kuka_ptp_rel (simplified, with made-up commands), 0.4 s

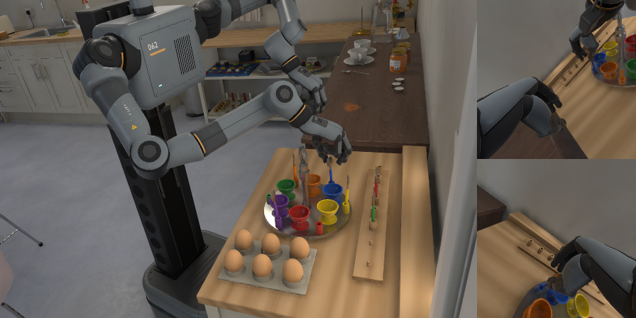R joints 40 23 -53 98 14 -71 54, 606 36 116, 9 7 -99, 96 25 10, 20, tips 17 28 123, 25 65 125, 6 65 124, -13 42 61. L joints 65 92 -73 131 -126 56 -110, 460 198 162, 0 -1 -100, -100 0 0, 23, tips 17 -27 123, 25 -66 125, 6 -66 124, -13 -41 67. Torso joints 681. Base. Camera 971 -782 655, -56 66 -50, 81 57 -14

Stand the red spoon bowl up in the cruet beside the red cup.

R: PTP_REL {A1 1.04, A2 0.15, A3 1.15, A4 1.44, A5 1.27, A6 -2.17, A7 -0.60}
R: GRIP(22.7)
R: SET_thumb({thumb_x 0.0, thumb_y -1.0, thumb_z 0.0})
R: SET_middle({middle_x 0.0, middle_y 1.2, middle_z 0.0})
R: SET_ring({ring_x 0.1, ring_y -0.7, ring_z 3.5})
